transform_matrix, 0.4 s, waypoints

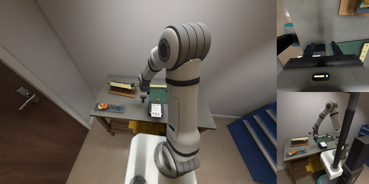R 447 178 115, 0 0 -100, 100 3 0, 58. Base. Head 8 51. Camera -1 160 746, 63 8 -77, 13 -99 0
matrix: -0.026 1.000 -0.004 0.447 1.000 0.027 0.003 0.178 0.003 -0.004 -1.000 0.115; gripper: 0.058
base: 0.000 0.000 0.000
head: 0.133 0.885

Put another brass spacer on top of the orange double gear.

matrix: -0.035 0.999 -0.004 0.480 0.999 0.035 0.003 0.029 0.003 -0.004 -1.000 0.113
head: 0.131 0.885
